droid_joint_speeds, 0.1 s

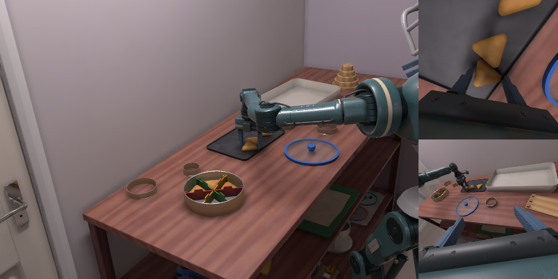R joints 51 59 -31 120 -75 59 -14, 444 -132 269, 32 83 -45, 91 -40 -9, 110. L joints 68 72 -75 78 -96 83 -27, 456 512 31, 0 1 -100, -54 -84 -1, 66. Torso joints 396. Base. Camera -1124 879 864, 89 -11 -44, -16 -98 -7

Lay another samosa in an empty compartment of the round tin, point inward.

[0.00, 0.00, 0.00, 0.00, 0.00, 0.00, 0.00, 0.00, 0.00, 0.00, 0.00, 0.01, 0.00, 0.00, 0.02, 0.44, 0.000, 0.000, 0.000, 0.00]
